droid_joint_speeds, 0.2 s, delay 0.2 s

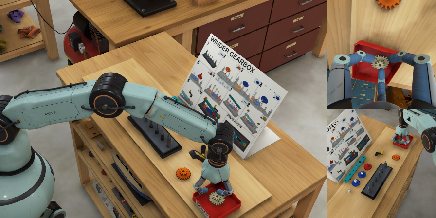R joints 50 57 54 7 65 -33, 410 -516 44, 0 1 -100, 94 -33 0, 35, tips 0 -25 132, 22 13 132, -22 13 132. Torso joints 279. Base. Camera -288 -1022 1222, 49 53 -69, 75 -66 2

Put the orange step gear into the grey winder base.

[-0.23, -0.45, 0.88, 0.00, -0.44, -0.18, 0.75, 0.000, 0.000, 0.000, 0.000, 0.000, 0.000, 0.000, 0.000, 0.000, 0.000, 0.000, 0.000, 0.00]
